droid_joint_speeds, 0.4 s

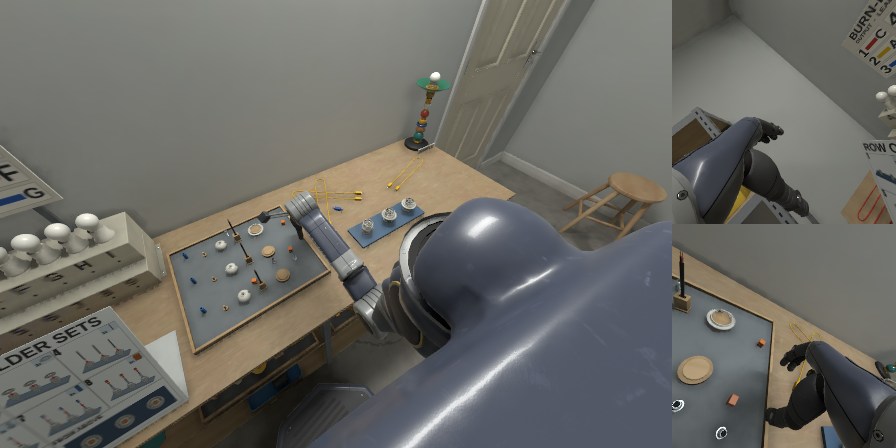R joints 26 23 -21 85 -7 -71 25, 558 -322 90, 1 -1 -100, 87 -49 2, 67, tips 15 6 124, 24 88 125, 6 88 125, -10 40 66, -21 39 59. L joints 82 28 -72 134 -39 -82 34, 398 458 392, 34 71 -62, -45 -46 -77, 96, tips 15 12 123, 21 -106 124, 4 -106 125, -13 -107 122, -28 -104 102. Torso joints 608. Base. Head -43 49. Camera 89 -53 716, 47 -45 -76, -69 -73 0

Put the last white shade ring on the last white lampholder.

[-0.29, 0.53, -0.09, -0.90, 0.45, 0.51, -0.35, 0.29, 0.000, 0.000, 0.000, 0.000, 0.000, 0.000, 0.000, 0.000, 0.000, 0.000, 0.000, 0.000, 0.000, 0.000, 0.000, 0.00, 0.00, 0.00, 0.00, 0.00, 0.00, 0.00, 0.00, 0.000, 0.000, 0.000, 0.000, 0.000, 0.000, 0.000, 0.000, 0.000, 0.000, 0.000, 0.000, 0.000, 0.000, 0.000, 0.000, 0.000, 0.000, 0.000, 0.00, 0.00]
